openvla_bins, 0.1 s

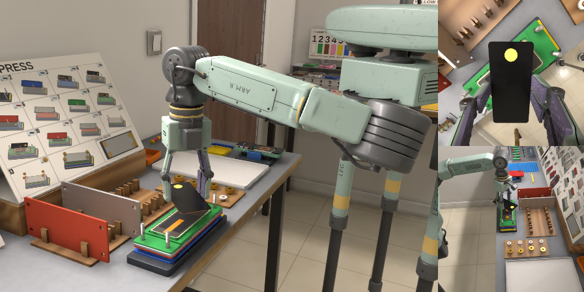R -66 87 827, -4 95 31, 93 -8 37, 61. Base. Camera 1306, 3 -95 -31

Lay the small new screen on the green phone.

127 129 129 127 164 140 106 128 128 128
